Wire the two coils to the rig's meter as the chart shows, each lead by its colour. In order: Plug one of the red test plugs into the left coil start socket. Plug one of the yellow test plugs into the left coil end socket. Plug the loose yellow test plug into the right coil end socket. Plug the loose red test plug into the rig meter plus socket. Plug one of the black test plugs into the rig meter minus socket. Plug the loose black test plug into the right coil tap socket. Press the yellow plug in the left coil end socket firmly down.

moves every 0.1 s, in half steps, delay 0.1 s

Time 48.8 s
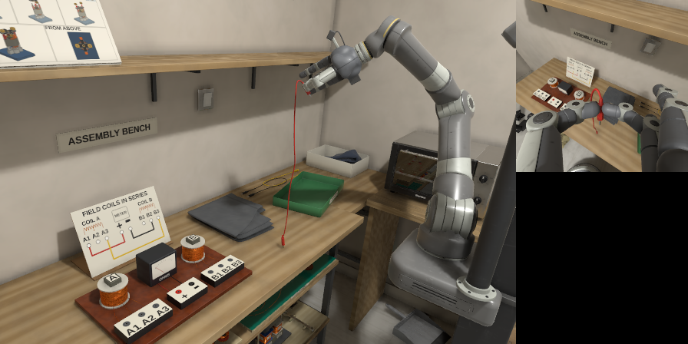C521 R539544538421557523525496597002t500484658i530595677m500510661r470595677e668558559

hold
hold
hold
hold
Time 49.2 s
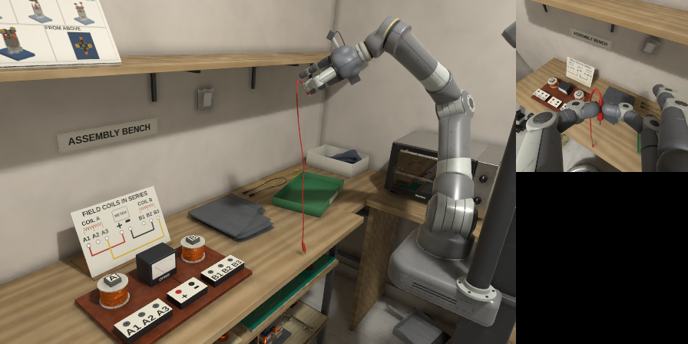C521 R539544538421557523525496597002t500484658i530595677m500510661r470595677e668558559

hold
R502502500
R502506500
R502508502
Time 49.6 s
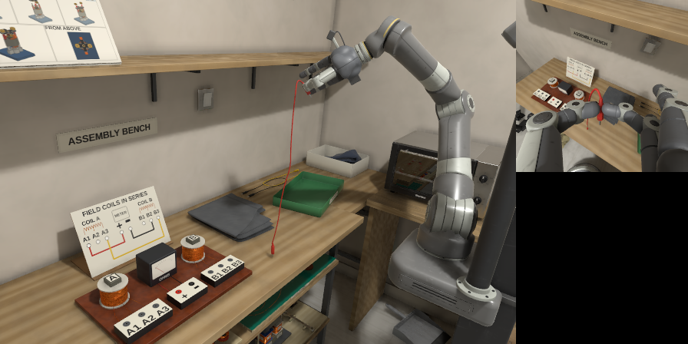C521 R539544538421557523525496597002t500484658i530595677m500510661r470595677e668558559

R501512504
R503514504
R502514502
R502512502
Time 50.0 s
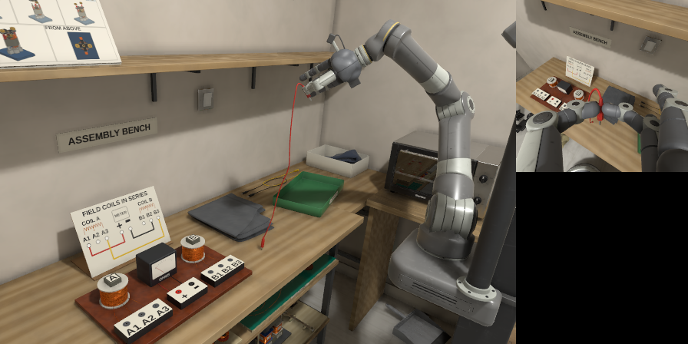C521 R539547539421557523525496597002t500484658i530595677m500510661r470595677e669560560

R503514504
R503514504
R503514504
R500516500
